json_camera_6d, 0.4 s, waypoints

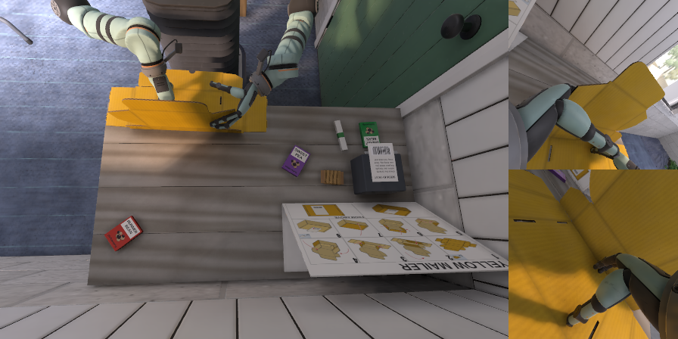R -250 -198 768, -7 23 97, 26 94 -20, 81, tips 13 -11 103, 18 89 104, 3 91 104. L -103 -165 628, -100 0 2, 0 -100 -6, 81, tips 13 11 103, 18 -90 104, 3 -90 105. Base. Camera 1500, 7 -20 -98
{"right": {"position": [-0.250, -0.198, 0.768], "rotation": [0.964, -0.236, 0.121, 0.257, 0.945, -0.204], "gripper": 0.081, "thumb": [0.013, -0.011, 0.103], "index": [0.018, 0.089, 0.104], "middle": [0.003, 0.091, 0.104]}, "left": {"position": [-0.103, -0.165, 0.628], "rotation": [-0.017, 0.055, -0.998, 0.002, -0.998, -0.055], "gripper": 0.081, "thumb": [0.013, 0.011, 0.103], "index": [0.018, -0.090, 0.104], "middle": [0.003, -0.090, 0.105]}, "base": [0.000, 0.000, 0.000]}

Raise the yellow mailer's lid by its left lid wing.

{"right": {"position": [-0.252, -0.196, 0.779], "rotation": [0.964, -0.238, 0.118, 0.257, 0.950, -0.177], "gripper": 0.073, "thumb": [0.015, -0.008, 0.104], "index": [0.018, 0.090, 0.104], "middle": [0.005, 0.086, 0.107]}, "left": {"position": [-0.102, -0.236, 0.644], "rotation": [-0.017, 0.054, -0.998, 0.014, -0.998, -0.055], "gripper": 0.081, "thumb": [0.013, 0.010, 0.103], "index": [0.018, -0.089, 0.104], "middle": [0.004, -0.090, 0.106]}, "base": [0.000, 0.000, 0.000]}
